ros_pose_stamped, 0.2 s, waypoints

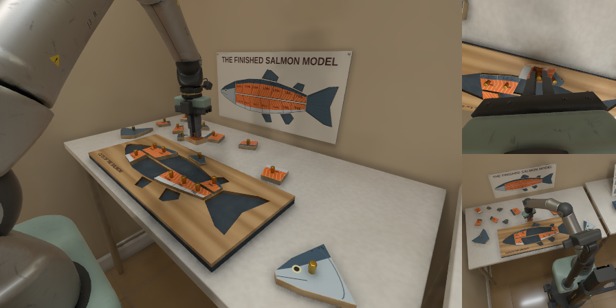R 542 298 919, 1 0 -100, 32 -95 0, 12. Base. Camera 108 -300 1172, 64 64 -42, 70 -71 -2
pose: {position: {x: 0.5416, y: 0.2981, z: 0.9186}, orientation: {x: 0.986, y: 0.165, z: 0.003, w: 0.001}}
gripper: {position: 0.0117}
base: {forward: 0.0000, left: 0.0000, turn_left: 0.000}

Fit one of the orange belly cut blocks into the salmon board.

pose: {position: {x: 0.4613, y: 0.3408, z: 0.9184}, orientation: {x: 0.836, y: 0.549, z: 0.000, w: -0.001}}
gripper: {position: 0.0000}
